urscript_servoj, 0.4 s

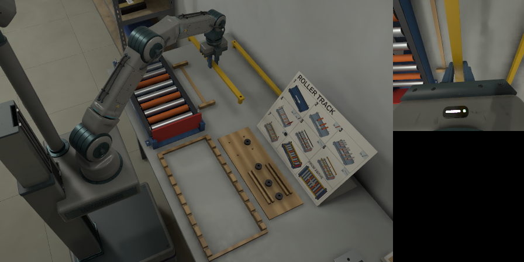R joints -23 45 -1 64 1 70 -71, 653 241 951, 1 0 -100, 100 5 1, 21. Torso joints 462. Base. Camera 110 -785 1967, 25 56 -79, 91 -41 0
servoj([-0.3939, 0.7853, -0.0140, 1.1203, 0.0105, 1.2300, -1.2434])
rq_move(207)
set_torso([0.462])
set_base([0.000, 0.000, 0.0000])

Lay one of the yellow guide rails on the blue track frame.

servoj([-0.5127, 0.5725, 0.0021, 1.4973, -0.0004, 1.0772, -1.0897])
rq_move(233)
set_base([0.000, 0.000, 0.0003])
